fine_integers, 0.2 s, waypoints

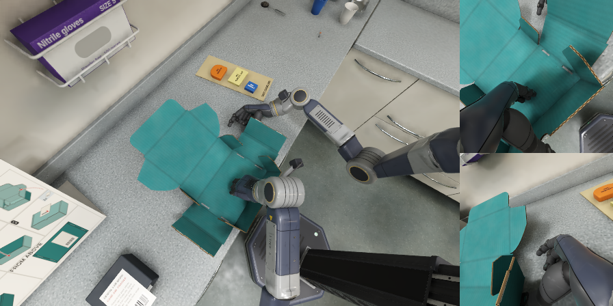R 559 -161 37, 6 86 -50, 98 -14 -12, 51, tips 15 2 125, 15 91 126, 6 43 74, -10 40 66, -22 39 60. L 388 18 35, -31 5 -95, -94 15 31, 96, tips 15 13 123, 21 -104 125, 4 -106 125, -12 -107 122, -28 -104 102. Base. Camera 410 200 694, 18 -37 -91, -83 -55 6
55883,-16081,3674,-17357,-14051,-8781,5060,1476,151,12460,1534,9084,12570,598,4337,7443,-964,4009,6641,-2157,3853,5965,38847,1825,3539,18920,-22184,-3601,9600,1498,1259,12271,2120,-10444,12467,396,-10615,12509,-1236,-10677,12151,-2810,-10415,10235,0,0,0

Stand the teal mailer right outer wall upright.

56027,-14352,3949,-16791,-13027,-7756,2767,1576,2251,12460,1634,6884,12470,598,4337,7143,-964,4009,6341,-2057,3953,5765,38905,1884,2740,18683,-22012,-3915,9600,1498,1159,12371,2069,-10527,12491,401,-12692,11948,-1236,-10577,12151,-2802,-10427,10234,2,1,1
